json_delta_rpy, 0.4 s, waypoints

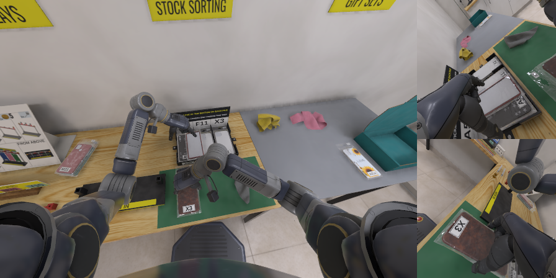R 286 87 72, 0 0 -100, -17 98 0, 59, tips 15 -4 124, 15 96 126, 6 45 63, -10 43 55, -22 42 50. L 521 121 122, 0 0 -100, -17 98 0, 72, tips 15 12 123, 16 -106 124, 6 -44 74, -10 -40 66, -21 -39 60. Base. Head 0 53. Camera 108 1 655, 60 0 -80, 0 -100 0

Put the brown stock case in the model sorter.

{"right": {"position": {"x": 4.6, "y": -2.6, "z": 11.7}, "grip": 0.47, "thumb": {"thumb_x": 0.2, "thumb_y": 10.8, "thumb_z": 1.4}, "index": {"index_x": 0.1, "index_y": -3.6, "index_z": 0.7}, "middle": {"middle_x": 0.0, "middle_y": 0.0, "middle_z": -0.1}, "ring": {"ring_x": -0.1, "ring_y": 0.3, "ring_z": -0.1}, "little": {"little_x": 0.8, "little_y": -1.0, "little_z": 0.8}}, "left": {"position": {"x": 0.0, "y": -0.1, "z": -0.1}, "rotation": {"roll": 0.0, "pitch": 0.1, "yaw": 4.7}, "grip": 0.76, "thumb": {"thumb_x": 0.1, "thumb_y": 0.2, "thumb_z": -0.1}, "index": {"index_x": 0.1, "index_y": 0.0, "index_z": 0.0}, "middle": {"middle_x": 0.0, "middle_y": -0.2, "middle_z": -0.4}, "ring": {"ring_x": -0.1, "ring_y": 0.0, "ring_z": -0.4}, "little": {"little_x": 0.2, "little_y": 0.0, "little_z": 0.0}}, "base": {"forward": -0.1, "left": 0.3, "turn_left": 0.0}, "head": {"pan": 0.2, "tilt": 0.0}}
